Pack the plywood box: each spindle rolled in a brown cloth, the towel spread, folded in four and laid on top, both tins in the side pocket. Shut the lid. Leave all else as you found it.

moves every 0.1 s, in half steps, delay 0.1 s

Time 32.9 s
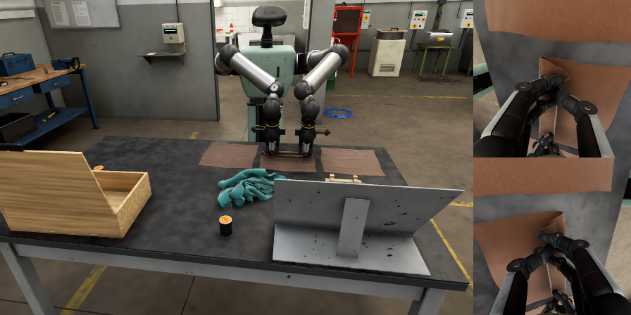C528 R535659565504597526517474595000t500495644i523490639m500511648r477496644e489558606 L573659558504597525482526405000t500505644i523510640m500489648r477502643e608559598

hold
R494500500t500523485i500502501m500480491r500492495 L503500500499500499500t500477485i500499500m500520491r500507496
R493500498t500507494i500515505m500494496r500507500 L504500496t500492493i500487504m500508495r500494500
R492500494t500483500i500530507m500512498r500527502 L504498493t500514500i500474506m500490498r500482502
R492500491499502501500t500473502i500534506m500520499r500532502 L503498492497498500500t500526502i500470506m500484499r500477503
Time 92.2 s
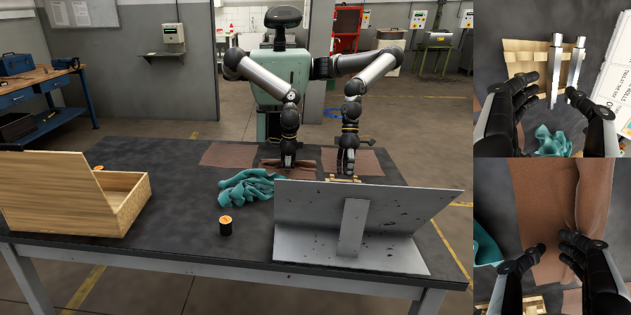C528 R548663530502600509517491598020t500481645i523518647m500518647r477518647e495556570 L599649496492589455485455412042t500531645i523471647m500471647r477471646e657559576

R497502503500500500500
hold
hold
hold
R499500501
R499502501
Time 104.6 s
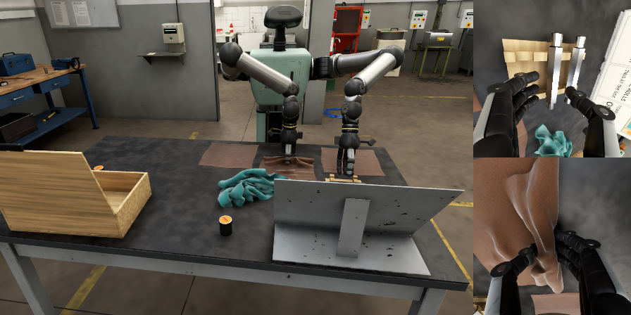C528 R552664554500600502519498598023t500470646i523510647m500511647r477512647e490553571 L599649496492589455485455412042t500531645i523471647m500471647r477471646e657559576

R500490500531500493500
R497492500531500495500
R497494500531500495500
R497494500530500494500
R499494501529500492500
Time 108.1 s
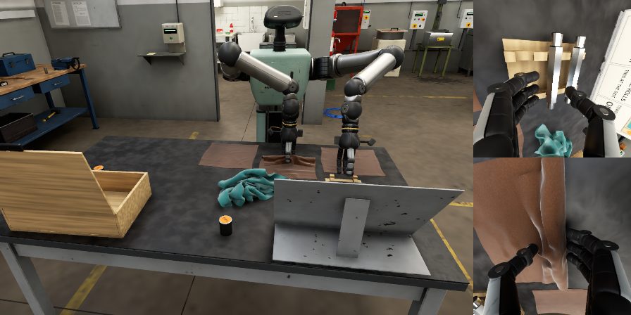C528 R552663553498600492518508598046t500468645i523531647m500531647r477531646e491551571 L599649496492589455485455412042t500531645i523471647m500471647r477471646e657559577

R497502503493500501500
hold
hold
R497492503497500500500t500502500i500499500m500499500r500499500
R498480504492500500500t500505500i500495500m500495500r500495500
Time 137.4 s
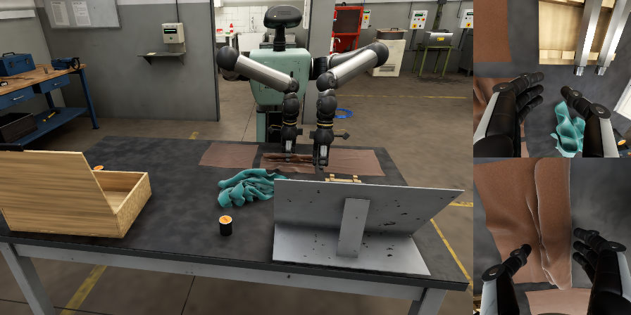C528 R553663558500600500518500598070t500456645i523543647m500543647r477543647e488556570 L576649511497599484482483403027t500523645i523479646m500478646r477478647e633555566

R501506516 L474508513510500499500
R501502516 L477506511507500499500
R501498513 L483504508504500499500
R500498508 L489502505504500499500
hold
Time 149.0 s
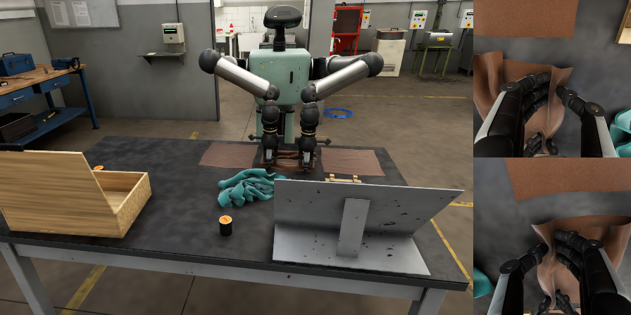C528 R530665547500600500518500598007t500486644i523511646m500511646r477511647e470557572 L569664537500600499482500402007t500514644i523489646m500489647r477489646e632564564

R500504508i500496501m500495500r500495500 L503504509i500505500m500505500r500505500
Rt500504501i500496501m500495500r500495500 Lt500496501i500505500m500505500r500505500
Rt500504500i500495500m500495500r500494500 Lt500496500i500505500m500505500r500505500
Rt500505500i500495500m500494500r500494500 Lt500495500i500505500m500506500r500505500
Rt500500499i500494500m500496500r500495500 Lt500500499i500505500m500502499r500505500
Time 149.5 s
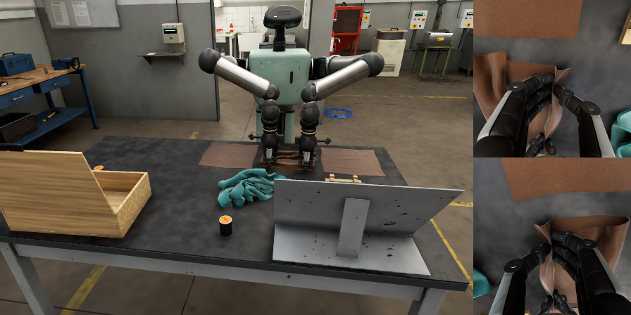C528 R530665548500600500518500598000t500490645i523506647m500507647r477505647e470557572 L569664538500600499482499402000t500510645i523495647m500493647r477495647e632563564

Rt500509496i500496498m500494497r500496498 Lt500491496i500504498m500507497r500504498
R500506503t500519490i500491495m500488494r500492495 L500506503t500481491i500508496m500512495r500508496
Rt500528484i500488493m500484492r500488493 Lt500473485i500512493m500517492r500512493
Rt500528484m500482492r500489494 Lt500473485
hold
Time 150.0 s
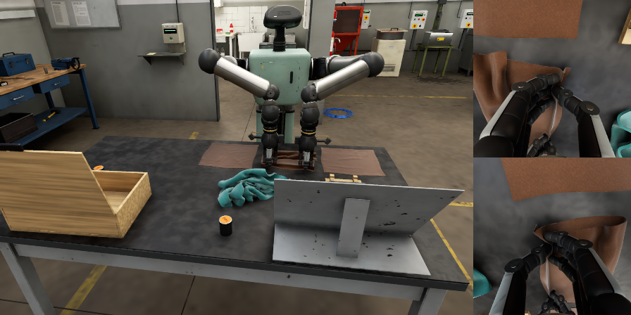C528 R530665548500600500518500598000t500491645i523496643m500508647r477498644e470557572 L569664538500600500482500402000t500508645i523504643m500493647r477501645e632563564

Rt500526485i500498499 Li500502499
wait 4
Lt500477486
Rm500481492
hold
R497500506 L503500503
R498496507 L503496506
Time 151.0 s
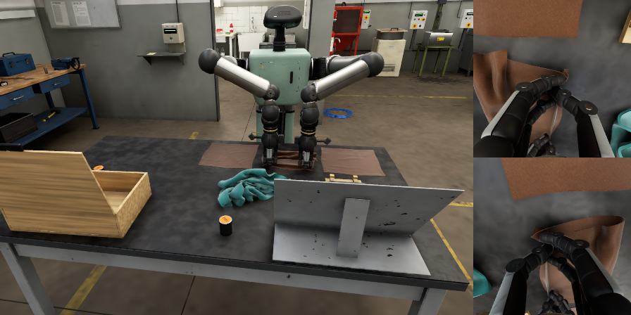C528 R531665548501600501518499598000t500492645i523491640m500509647r477496644e470557572 L569664538500600500481500402000t500506644i523510640m500490648r477502644e632563564

R500488508r500493496 L504488510
R501480513 L504478513
R502476517 L504472516
R502472520499500501500 L504470521
R502470520m500479491 L506470524e510474510
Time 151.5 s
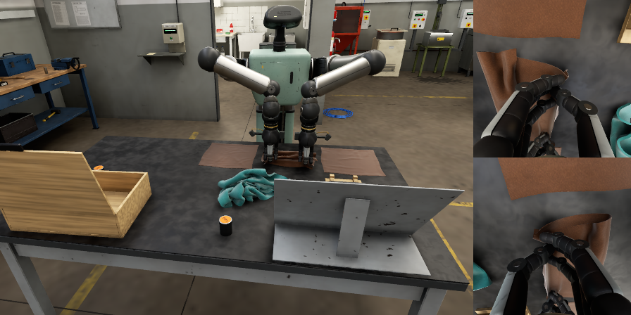C528 R532660551500600500518500598000t500495644i523491640m500511648r477496643e469554573 L569659542500600500481500402000t500506644i523510640m500490648r477503644e634560565

R502474523499502501500 L508472529e507462513
R502476528 L507474531497500500500e511464514
R503476530497500500500 L507474534
R505480531 L509480536
R503486533497500503500 L507486537497498500500
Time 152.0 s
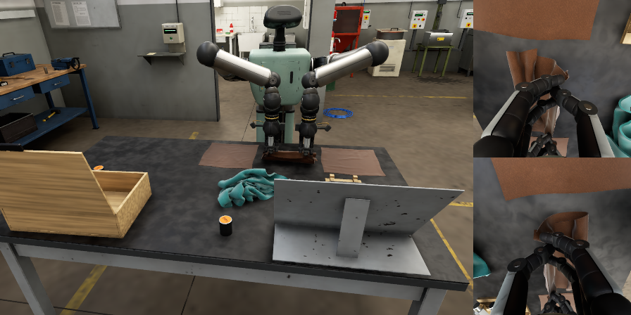C528 R533654557500600498518502598000t500495644i523491640m500511648r477495643e468551575 L571653549500600498481498402000t500506644i523510640m500490648r477503643e637553568

R503490535 L509490538
R504494537497500500500 L510492540497500500500
R504496537497500500500 L509496541496500501500
R504498537496500501500 L509500541
R504502537e511494500 L509504538497500500500
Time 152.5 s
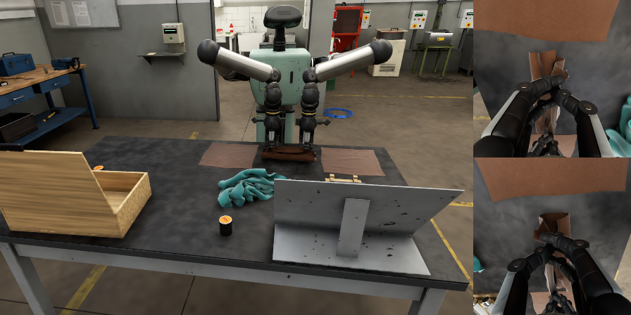C528 R535652567499600495518505598000t500495644i523491640m500511648r477495643e469549576 L573651559499600495482495402000t500506644i523510640m500490648r477503643e642552570

R504508537497502500500 L509508538496500498500
R503512535496502501500 L509512538494500500500
R503512535496500501500 L507516537
R503516533 L507520534497500500500e502506496
R503520530497500500500 L507522531497500500500
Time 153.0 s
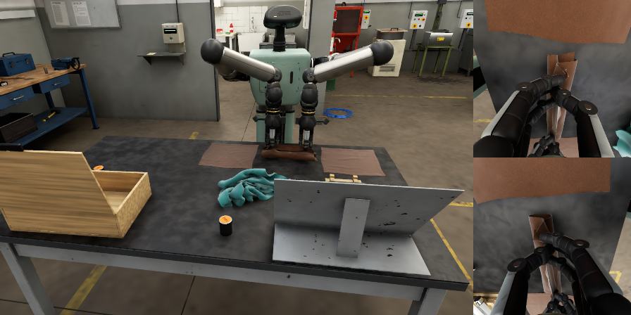C528 R536655575498600492518509598000t500496644i523491640m500511648r477495643e473549574 L574655569498600491481491402000t500506644i523510640m500490648r477503643e642554570

R501522524 L506522527
R499520520499500501500 L506522521
R501518516 L504520516
R501516513 L504518513
R498512510 L504514510
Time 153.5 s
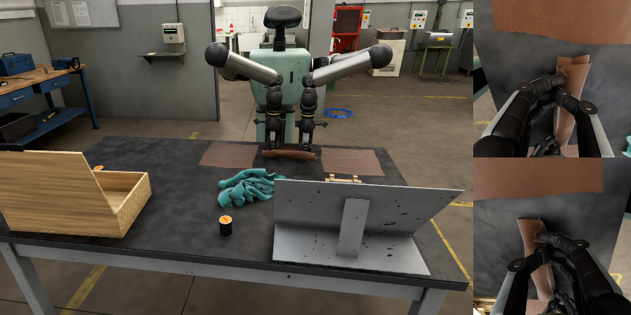C528 R537660579498599490518510598000t500496644i523491640m500511649r477495643e477552572 L575661573498600491481490402000t500506644i523510640m500490648r477504643e641557568

R498508507 L504508507
R498504507 L503504506
R498502504
hold
hold
R497502506503500500500 L501502504501498499500
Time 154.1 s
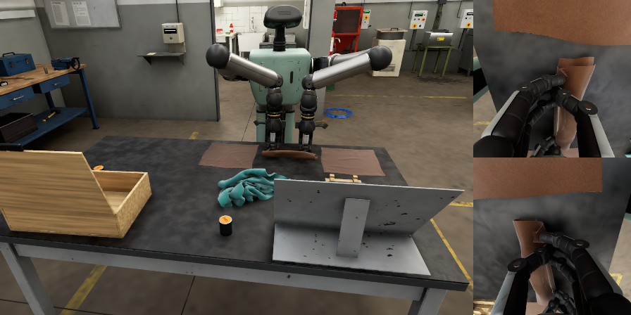C528 R537662580498599490518510598000t500496644i523491640m500511649r477495643e478553572 L575662574498600491481490402000t500506644i523510640m500490648r477504643e641558568

R498504510507500499500 L503504509506498497500
R498508510509502497500 L504504510509500497500
R498508510511502498500 L502502511511500498500
R500506511511500498500 L502502511511500498500
R500506508511500498500 L504504510511500498500
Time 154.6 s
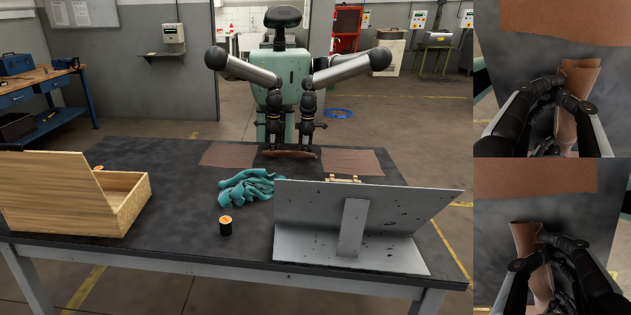C528 R537663582500600497519503598000t500496644i523491640m500511649r477495643e475556571 L576663576500600497482497402000t500506644i523510640m500490648r477504643e641559568

R498504507510500499500 L503502509510500499500
R498502507507500499500 L503500506507500499500
L503500506
R497500503 Lm500521491
hold
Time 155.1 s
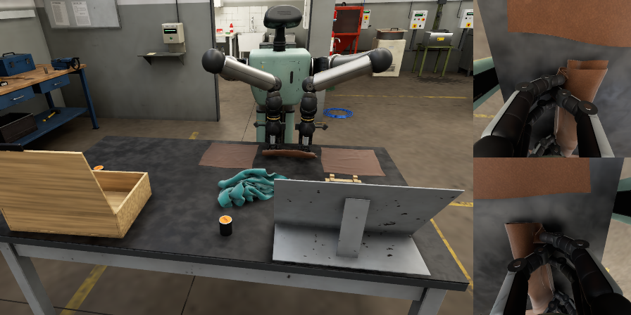C528 R538664583501600503518496598000t500496644i523491640m500511649r477495643e473557571 L576664577500600504481504402000t500506644i523510640m500490648r477504643e641560568

hold
R498502510503500500500t500518489i500503501m500482492r500497498 L504500510504500499500t500481488i500497501m500517492r500503498
R501502518506500500500t500500496i500518505m500497496r500512502 L505502517506500497500t500498496i500483505m500503497r500489502
R501500521507500499500t500479501i500533506m500514498r500524503 L505502520506498497500t500518501i500468507m500487499r500479503
R501500521507500499500t500473502i500536505m500519498r500528503 L505500523507498499500t500525501i500465505m500484499r500475503
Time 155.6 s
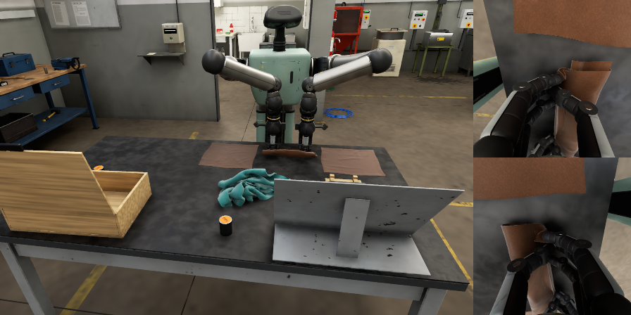C528 R538665586501600507518493598002t500493642i523505644m500512647r477504645e473558571 L577664580502600507482507402001t500507643i523497644m500488647r477496645e641561567

R504498521507500499500t500470502m500520499r500523501 L504498521507500499500t500527502m500480499r500480501
R504498521507500499500t500481501m500512500r500517501e500500500 L502498520507500499500t500522501m500488500r500483501
R505500520507500499500t500486500i500506500m500505500r500510500 L502498520507500499500t500517500m500495500r500490500
R504500519507500499500t500490500 L502500520507500499500t500513500e500498500
R502500520509500497500 L502500520507500499500
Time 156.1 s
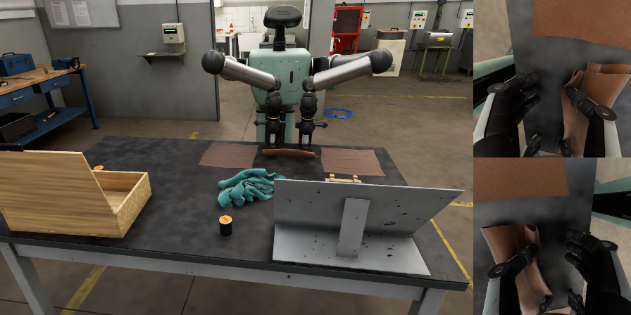C528 R539664591502599513518487598049t500465644i523531647m500531646r477530647e473558571 L578663585502599513482513402045t500534644i523471647m500471647r477472646e642560568

R502500520509500497500 L504500521509500497500t500506501
R502500520508500500500t500499500 L504500519510500499500t500502501
R502500517508500500500t500502501 L502500517510500499500t500498501
R502502514509500497500t500503501 L502502517510500499500t500496501
R502502514509500497500t500504501 L504502516509502497500t500494501
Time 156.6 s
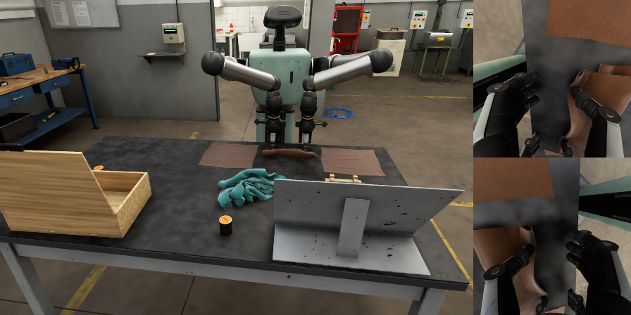C528 R540663595503598519518481597051t500462645i523531647m500531646r477531647e472560571 L578663589503598519482519403050t500539644i523471647m500471647r477471646e642561568

R501502516510500499500t500504501 L504504516509502497500t500493501
R501500516510500499500t500504501 L502502517509500497500t500493501
R501496513t500504501 L502496514t500494501
R503488509 L501488510t500495501
R501476501496500501500 L500476503497500500500
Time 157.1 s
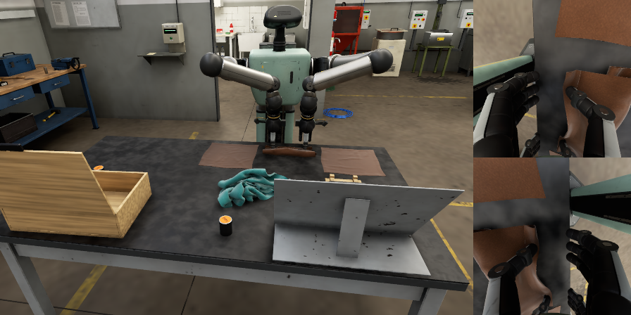C528 R540662598504597524518476595046t500467646i523531647m500531646r477531647e471560571 L579662592505597523482524404042t500530646i523471647m500471647r477471646e642561568

R499468496489500502500t500501499 L499468496490500501500t500500499
R498462489483500502500t500500499 L496462487484500504500t500501499
R495460480479500504500 L495460480480500505500
R494466473479500504500t500499500 L494466473479500504500
R494474473483500502500e507464513 L495474472480500502500e500472511
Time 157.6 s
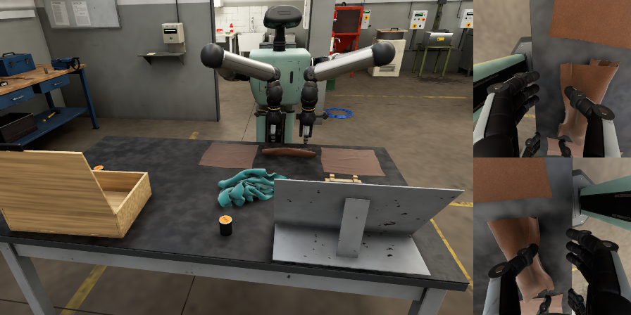C528 R539653593501600508518492598046t500468645i523531647m500531646r477531647e472550574 L578652587501600509482509402041t500530645i523471647m500471647r477471646e645553572

R496486484490500501500 L495486483e498482507
R499496496496500501500
hold
L500498500
hold
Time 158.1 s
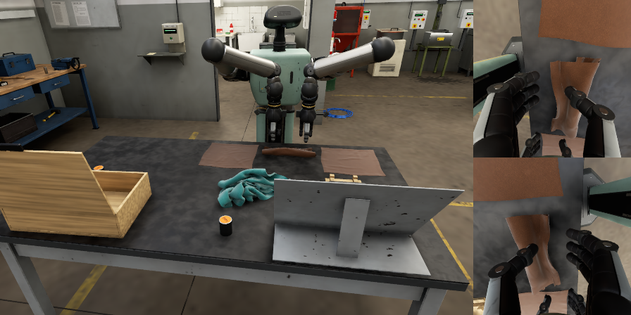C528 R539651590500600504518496598046t500468645i523531647m500531646r477531647e473547575 L578651584501600504482504402041t500530645i523471647m500471647r477471646e644550573

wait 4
R500500503
hold
hold
hold
L503494492497500500500
L506490478496500501500
L513484461491500503500
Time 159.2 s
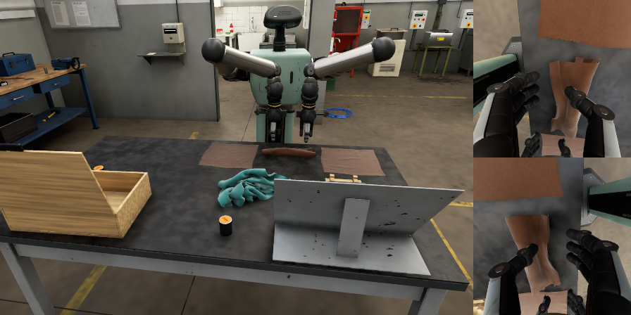C528 R539651590500600504518496598046t500468645i523531647m500531646r477531647e473548575 L578650583501600503482503402041t500530645i523471647m500471647r477471646e646550574

L517478448489500502500
L520474437489500502500
L522474427486500502500e525478526
L522478421484500501500e519468526
L521482417483500502500e516484520
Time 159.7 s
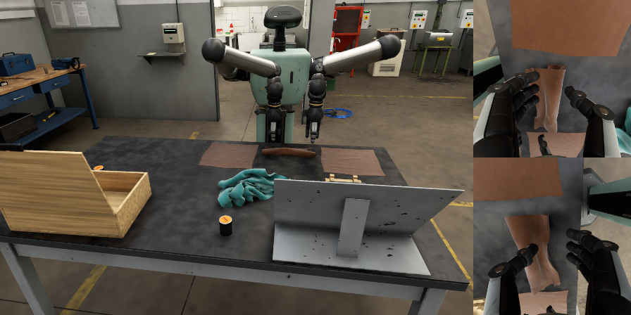C528 R539651590500600504518496598046t500468645i523531647m500531646r477531647e473547575 L584644565498600492481492402041t500530645i523471647m500471647r477471646e653546580

L521488417484500504500e519504512
L522490416484500504500e518510508
L521492414483498502500e511510503
L521492414483498502500e508512500
L520492416483500502500e510516499
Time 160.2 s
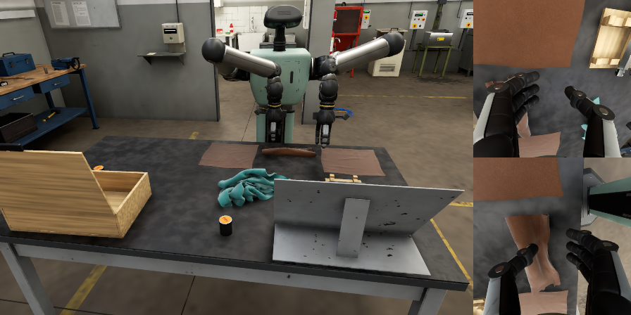C528 R539651590500600504518496598046t500468645i523531647m500531646r477531647e473547575 L590641541496598478483478404041t500530645i523471647m500471647r477471646e658548582

L521492417483500502500e510522496
L521494417483500502500
L521492414483498502500
L518492417483498502500
L518492417483500502500
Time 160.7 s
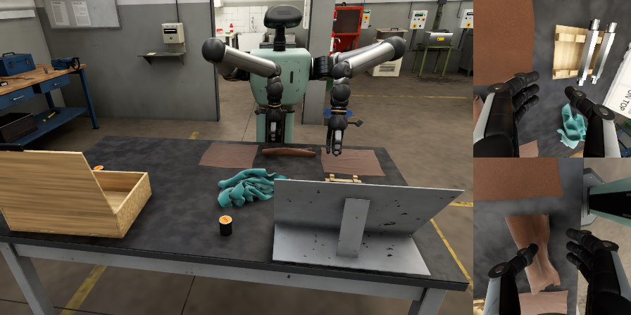C528 R539651590500600504518496598046t500468645i523531647m500531646r477531647e474547575 L595640520494594466484465408041t500530645i523471647m500471647r477471646e660552582

L515502423486500502500
L514514430489500502500e489516486
L506530448493500501500
L500542465494500500500
L495544477
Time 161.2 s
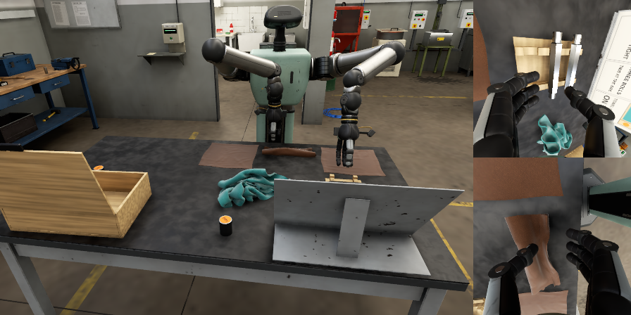C528 R539651590500600504518496598046t500468645i523531647m500531646r477531647e474547575 L599644499492590456484455412041t500530645i523471647m500471647r477471646e657557577

L496540481
L496530487
L496518493
L496508498
hold
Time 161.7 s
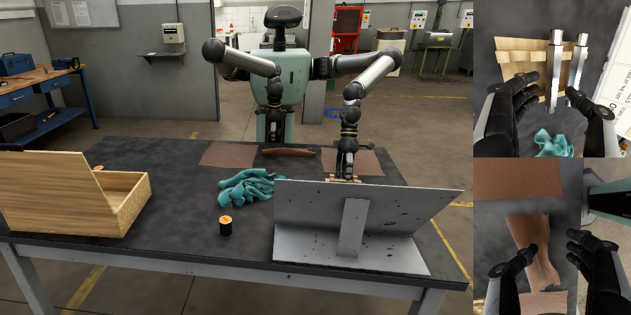C528 R539651590500600504518496598046t500468645i523531647m500531646r477531647e474547575 L598653494492589455484454412041t500530645i523471647m500471647r477471646e655562574

hold
hold
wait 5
L497502500
L497508497
L497514494
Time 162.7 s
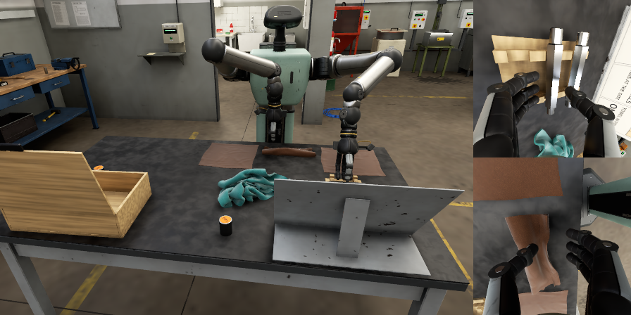C528 R539651590500600504518496598046t500468645i523531647m500531646r477531647e473547575 L598653494492589455484454412041t500530645i523471647m500471647r477471646e655562574

L496518493
L496516493
L496516493
L497514494
L499508496
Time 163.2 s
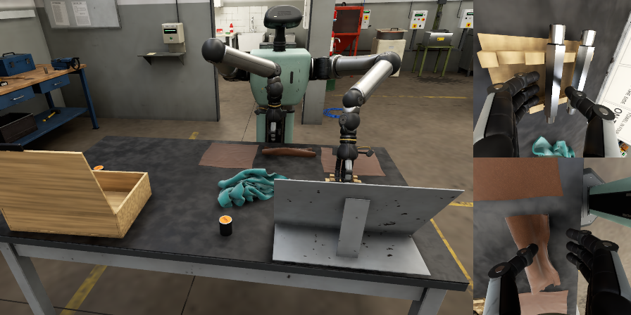C528 R539651590500600504518496598046t500468645i523531647m500531646r477531647e473547575 L597659491492589455484454412041t500530645i523471647m500471647r477471646e653565572

L499502499
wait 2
Lt500498500i500502500m500502500r500501500
Lt500495500i500505500m500505500r500505500
hold
Lt500495500i500505500m500505500
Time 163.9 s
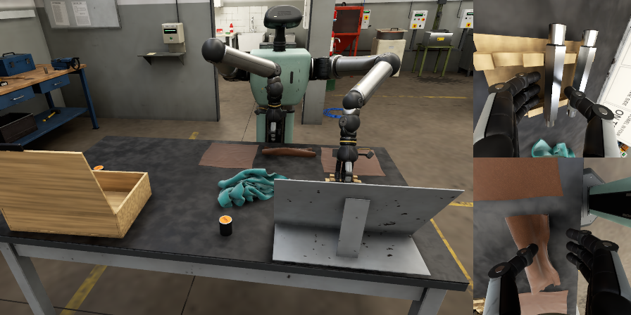C528 R539651590500600504518496598046t500468645i523531647m500531646r477531647e474547575 L597660491492589455484454412035t500527645i523475647m500475647r477474646e652566572

Lt500495500i500505500m500505500r500504500
Lt500495500i500505500m500505500r500504500
Lt500495500i500505500m500505500r500504500
Lt500495500i500505500m500505500r500504500
Lt500495500i500505500m500505500r500504500
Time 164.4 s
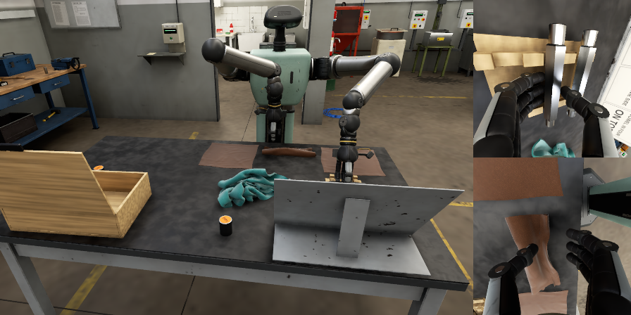C528 R539651590500600504518496598046t500468645i523531647m500531646r477531647e473547575 L597659491492589455484454412022t500521645i523481647m500481647r477479646e652566572

Lt500501500i500501500m500501500r500504500
Lt500501500i500499500r500504501
Lr500505500
Lt500492498i500504499m500504499r500502499
Lt500481493i500511497m500510497r500507497
Lt500471486i500516494m500516494r500513494
Lt500470484i500517493m500517493r500515493
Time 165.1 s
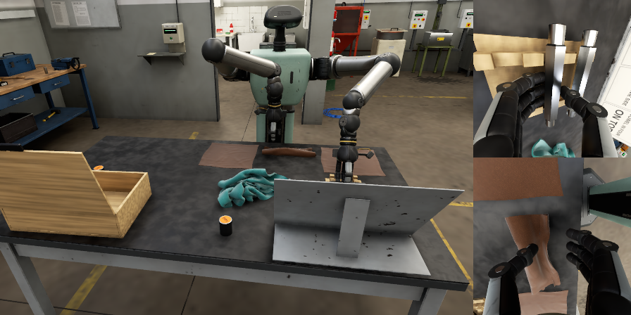C528 R539651590500600504518496598046t500468645i523531647m500531646r477531647e473547575 L597660491492589455484454412018t500519645i523483646m500483647r477483646e652566572

Lt500471485r500515494
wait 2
R494498500t500504500i500496500m500497500r500497500 L500484506
R489498497t500505500i500495500m500495500r500495500 L498468507
R483496494t500505500i500495500 L495448510e501474507
R478494491t500505500i500495500m500495500r500495500 L491434517500500500500e497462508
R474494486t500505500i500495500m500495500r500495500 L479440530504500499500
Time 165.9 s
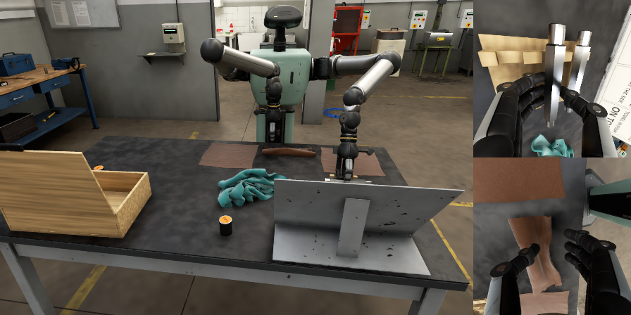C528 R537651589500600504518496598038t500472645i523527647m500527646r477527647e470547576 L597653492492589455485455412018t500519644i523483646m500483646r477483646e653560574

R472494485497500500500t500501500i500499500m500500501r500499500 L465456544509500497500
R471494484t500508498i500496499m500497499r500496499 L450472555511500498500
R471494484t500502500i500499500m500499500r500499500 L443480559514500498500
R471494484t500504499i500497500m500497500r500498500 L440484565514500498500
R469494485t500509497i500494499m500494499r500495499 L441484566514500498500
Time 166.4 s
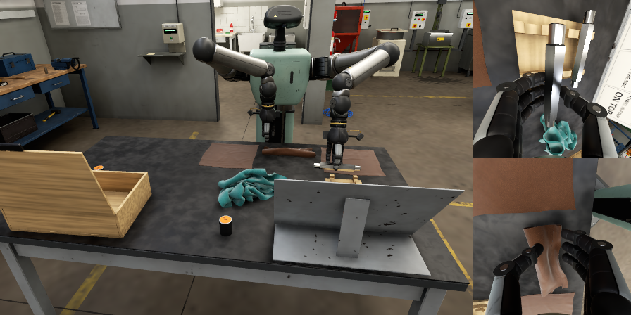C528 R529650584500600503518497598028t500478644i523522646m500523646r477523646e461547579 L586645505493593464484463408018t500519644i523483646m500483646r477483646e647554572

R471494486497500500500t500499500i500499500m500499500r500499500 L441484566513500496500
R472492485t500497501i500501500 L441484563513500496500
R472494485 L440486565514502498500
R472494485 L441486563514502498500e451484489
R471494484499500501500 L441490563514500498500e448486488
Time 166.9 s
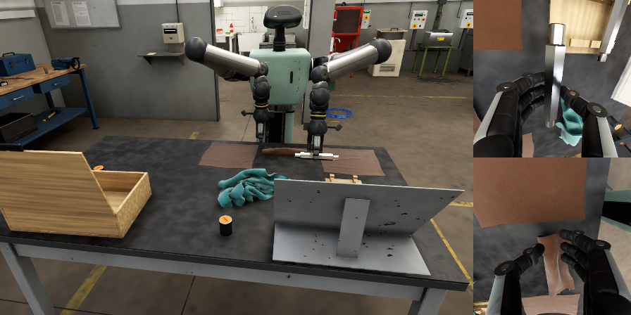C528 R522648579501600502518498598027t500477645i523521646m500522646r477521646e453547583 L570642523495597476482475405018t500519644i523483646m500483646r477483646e636550569

R472492482 L440492562514500498500e447492487
R474492484 L439502560511500498500e444500484
R475494485497500500500 L440510556511500498500e443506483
R476496487 L443512553510500499500e442500488
R478496488 L448510546507500499500e442488497
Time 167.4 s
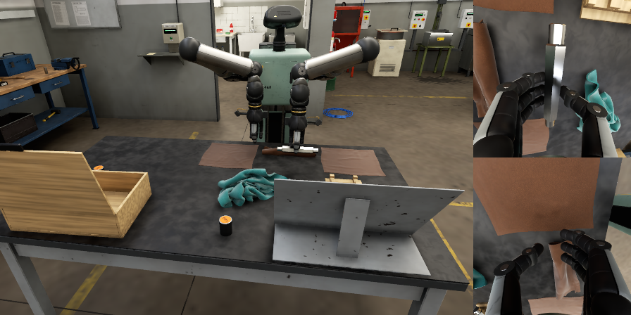C528 R515647575500600501518499598028t500476645i523521646m500522646r477521646e448547586 L555644537498599486482486403018t500519644i523483646m500483646r477483646e625550566

R480494491 L458508537507500499500e452490498
R485494492 L466506531e462498497
R492496494 L477504525504500499500e472504496
R494498497499500501500 L485500517e480506497
L494498508e490504498
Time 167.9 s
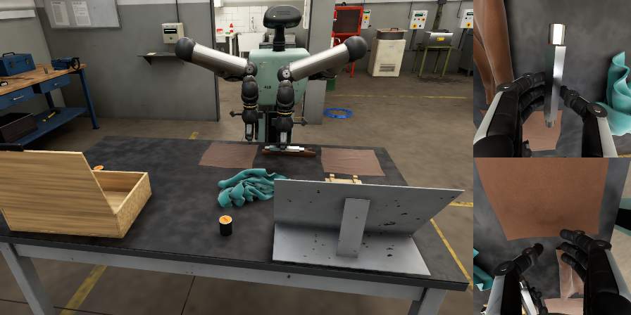C528 R510646572500600500518499598028t500476645i523521646m500522646r477521646e443547589 L544647547499600493482492402018t500519644i523483646m500483646r477483646e613549565

R501498501 L500496503e497500500
hold
hold
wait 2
R503498503
L503494503
